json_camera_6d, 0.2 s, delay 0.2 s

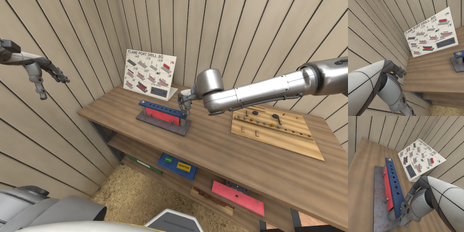R 47 -25 584, -4 72 69, -43 -64 64, 8, tips 17 33 122, 18 66 124, 7 49 68, -11 46 60. L -458 -112 449, 0 72 70, 12 69 -71, 104, tips 9 10 133, 25 -112 135, 6 -113 135, -11 -113 131. Base. Camera 516, 0 -72 -69
{"right": {"position": [0.047, -0.025, 0.584], "rotation": [-0.903, 0.270, -0.334, -0.427, -0.639, 0.639], "gripper": 0.008, "thumb": [0.017, 0.033, 0.122], "index": [0.018, 0.066, 0.124], "middle": [0.007, 0.049, 0.068], "ring": [-0.011, 0.046, 0.060]}, "left": {"position": [-0.458, -0.112, 0.449], "rotation": [0.993, -0.080, 0.083, 0.116, 0.691, -0.714], "gripper": 0.104, "thumb": [0.009, 0.010, 0.133], "index": [0.025, -0.112, 0.135], "middle": [0.006, -0.113, 0.135], "ring": [-0.011, -0.113, 0.131]}, "base": [0.000, 0.000, 0.000]}

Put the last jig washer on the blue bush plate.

{"right": {"position": [0.047, -0.013, 0.595], "rotation": [-0.903, 0.269, -0.335, -0.428, -0.640, 0.639], "gripper": 0.000, "thumb": [0.018, 0.039, 0.121], "index": [0.019, 0.059, 0.122], "middle": [0.007, 0.048, 0.068], "ring": [-0.011, 0.046, 0.060]}, "left": {"position": [-0.458, -0.111, 0.449], "rotation": [0.993, -0.080, 0.083, 0.116, 0.691, -0.713], "gripper": 0.104, "thumb": [0.009, 0.010, 0.133], "index": [0.025, -0.112, 0.135], "middle": [0.006, -0.113, 0.135], "ring": [-0.011, -0.113, 0.131]}, "base": [0.000, 0.000, 0.000]}
